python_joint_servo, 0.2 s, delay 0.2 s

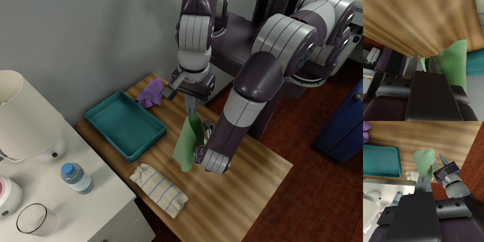R joints -32 36 -17 112 0 49 -163, 406 25 329, 0 -1 -100, -26 97 -1, 2. L joints -3 47 27 82 25 51 20, 393 95 131, -40 -31 -86, 61 -79 0, 31. Torso joints 814. Base. Camera 706 275 790, -43 -42 -80, -68 73 -2
right.servo_j([-0.559, 0.630, -0.299, 1.957, -0.008, 0.854, -2.842])
right.gripper.move(0.002)
left.servo_j([-0.059, 0.820, 0.464, 1.434, 0.445, 0.889, 0.352])
left.gripper.move(0.031)
torso.move(0.814)
base.move(0.000, 0.000, 0.000)

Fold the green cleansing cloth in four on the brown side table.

right.servo_j([-0.559, 0.630, -0.299, 1.957, -0.008, 0.854, -2.843])
left.servo_j([-0.077, 0.845, 0.490, 1.433, 0.478, 0.838, 0.329])
